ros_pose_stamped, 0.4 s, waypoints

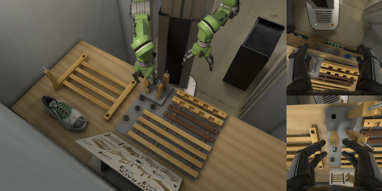R 417 -79 163, -1 0 -100, 29 96 0, 42, tips 18 -29 146, 18 29 147, -18 29 146, -18 -29 146. L 221 155 139, 0 0 -100, 0 100 0, 126, tips 18 74 147, 18 -74 147, -18 -74 147, -18 74 147. Base. Camera 953 109 1024, -46 -18 -87, -29 96 -4
right_pose: {position: {x: 0.4170, y: -0.0790, z: 0.1633}, orientation: {x: -0.146, y: -0.989, z: -0.002, w: 0.003}}
right_gripper: {position: 0.0424}
right_thumb: {thumb_x: 0.0184, thumb_y: -0.0292, thumb_z: 0.1463}
right_index: {index_x: 0.0184, index_y: 0.0292, index_z: 0.1470}
right_middle: {middle_x: -0.0184, middle_y: 0.0286, middle_z: 0.1465}
right_ring: {ring_x: -0.0184, ring_y: -0.0286, ring_z: 0.1465}
left_pose: {position: {x: 0.2205, y: 0.1546, z: 0.1388}, orientation: {x: 0.002, y: 1.000, z: 0.001, w: 0.002}}
left_gripper: {position: 0.1261}
left_thumb: {thumb_x: 0.0184, thumb_y: 0.0740, thumb_z: 0.1466}
left_index: {index_x: 0.0184, index_y: -0.0741, index_z: 0.1465}
left_middle: {middle_x: -0.0184, middle_y: -0.0741, middle_z: 0.1465}
left_ring: {ring_x: -0.0184, ring_y: 0.0741, ring_z: 0.1465}
base: {forward: 0.0000, left: 0.0000, turn_left: 0.000}

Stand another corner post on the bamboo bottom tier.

right_pose: {position: {x: 0.4174, y: -0.0791, z: 0.1257}, orientation: {x: -0.147, y: -0.989, z: -0.003, w: 0.000}}
right_gripper: {position: 0.0415}
right_thumb: {thumb_x: 0.0184, thumb_y: -0.0286, thumb_z: 0.1471}
right_index: {index_x: 0.0184, index_y: 0.0291, index_z: 0.1471}
right_middle: {middle_x: -0.0184, middle_y: 0.0287, middle_z: 0.1464}
right_ring: {ring_x: -0.0184, ring_y: -0.0287, ring_z: 0.1464}
left_pose: {position: {x: 0.2205, y: 0.1547, z: 0.1388}, orientation: {x: 0.002, y: 1.000, z: 0.000, w: 0.002}}
base: {forward: -0.0002, left: 0.0000, turn_left: 0.000}
